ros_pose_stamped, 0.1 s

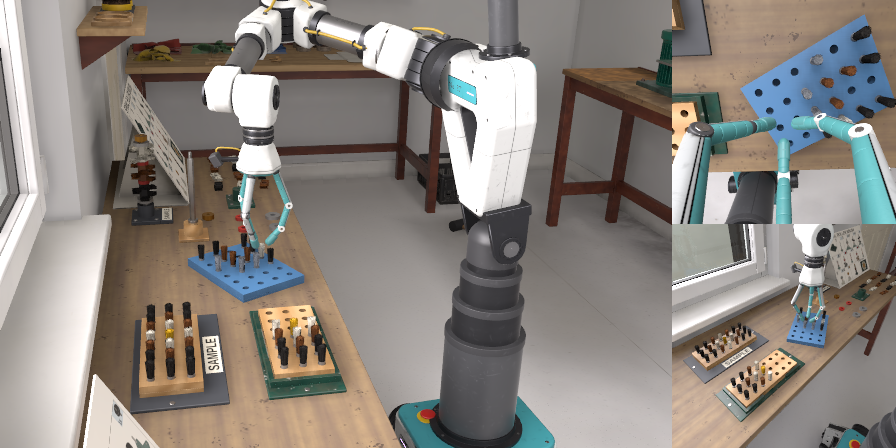R 435 -167 102, 0 0 -100, -58 -81 0, 21, tips 0 -17 199, 15 8 199, -15 8 199. Base. Camera 690 1234 700, -26 -89 -37, -96 27 2
pose: {position: {x: 0.4350, y: -0.1668, z: 0.1019}, orientation: {x: -0.952, y: 0.306, z: 0.000, w: 0.002}}
gripper: {position: 0.0214}
thumb: {thumb_x: 0.0000, thumb_y: -0.0174, thumb_z: 0.1989}
index: {index_x: 0.0146, index_y: 0.0084, index_z: 0.1991}
middle: {middle_x: -0.0149, middle_y: 0.0084, middle_z: 0.1994}
base: {forward: 0.0000, left: 0.0000, turn_left: 0.000}

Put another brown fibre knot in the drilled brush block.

pose: {position: {x: 0.4431, y: -0.2265, z: 0.0957}, orientation: {x: -0.952, y: 0.306, z: -0.001, w: -0.002}}
thumb: {thumb_x: 0.0000, thumb_y: -0.0175, thumb_z: 0.1989}
index: {index_x: 0.0148, index_y: 0.0084, index_z: 0.1991}
middle: {middle_x: -0.0150, middle_y: 0.0084, middle_z: 0.1994}
